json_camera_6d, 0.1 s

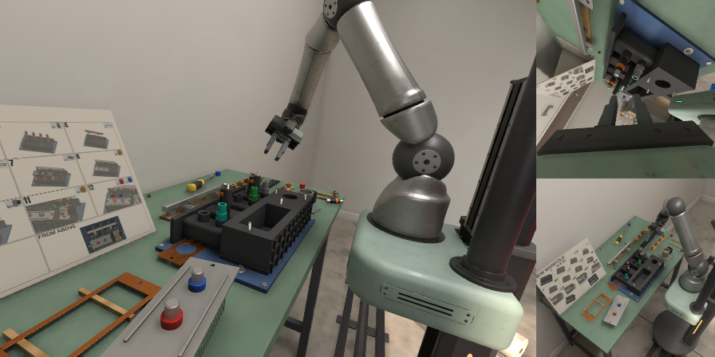R 15 -76 781, -39 73 -57, 83 54 13, 27. Base. Camera 311, 12 -96 -26
{"arm": {"position": [0.015, -0.076, 0.781], "rotation": [-0.400, 0.422, 0.813, 0.830, 0.544, 0.126], "gripper": 0.027}, "base": [0.000, 0.000, 0.000]}

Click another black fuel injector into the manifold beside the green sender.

{"arm": {"position": [0.058, -0.068, 0.822], "rotation": [-0.561, 0.152, 0.814, 0.704, 0.605, 0.372], "gripper": 0.027}, "base": [0.000, 0.000, 0.000]}
